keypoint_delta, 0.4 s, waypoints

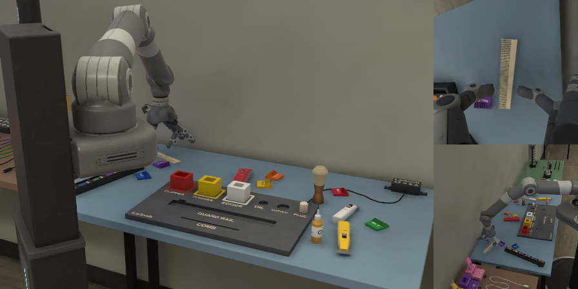R -205 696 1913, 0 100 -1, 71 1 70, 42, tips 0 -34 158, 30 125 157, 0 31 160, -30 125 157. Base. Camera 732, 0 33 94, 100 0 0

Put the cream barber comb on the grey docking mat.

R499531502498500501505499507t500501499i500500500m500500500r500500499 B500500500
